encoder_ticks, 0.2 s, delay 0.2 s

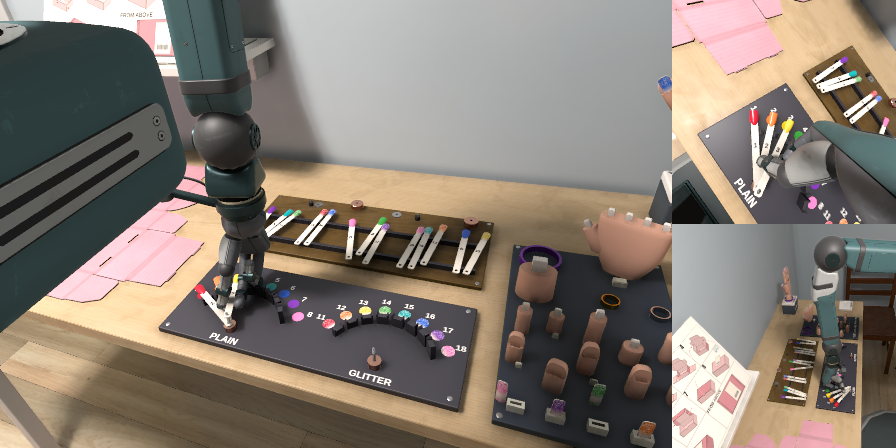R joints -11 71 115 -5 0, 340 68 830, -62 -12 -78, 76 15 -63, 0, tips 44 44 120, 21 45 120, 5 40 64. Torso joints 863. Base. Camera -45 -256 1273, 76 33 -56, 34 -93 -9
1926,2859,3361,1994,2044,0,44,44,120,21,45,120,5,40,64,863,0,0,2048

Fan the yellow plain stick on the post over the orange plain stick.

1927,2859,3360,1995,2044,0,45,45,120,21,45,120,5,40,64,863,0,0,2048
